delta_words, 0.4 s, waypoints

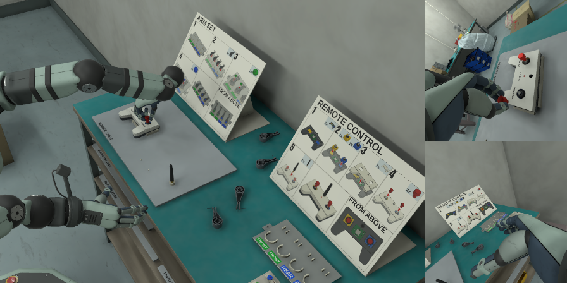R -196 836 748, 42 40 81, 85 13 -51, 81, tips 13 -10 103, 18 89 104, 3 90 105, -11 90 102. L -217 1017 1279, -1 100 0, 100 1 -10, 10, tips 13 -28 105, 20 -51 105, 6 -50 106, -8 -35 51. Base. Camera 1099, 0 66 75, 100 0 0

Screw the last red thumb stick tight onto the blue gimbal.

R away 2 tipaway 0 L left 4 down 6 away 32 ccw 8 close 10t500493498i500502499m500503499r500500500 B500500500
